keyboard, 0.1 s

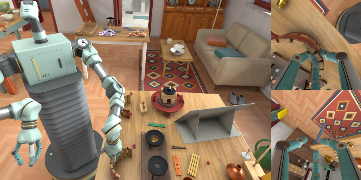R -448 724 402, 3 80 -60, 98 9 17, 40, tips 0 -34 146, 20 11 147, -23 14 146. L -91 853 504, 0 100 0, -94 0 34, 5, tips 0 18 145, 5 -4 145, -5 -4 145. Base. Camera 940, 2 61 79, 100 -3 0

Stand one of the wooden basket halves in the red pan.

L> r11 s1 z18
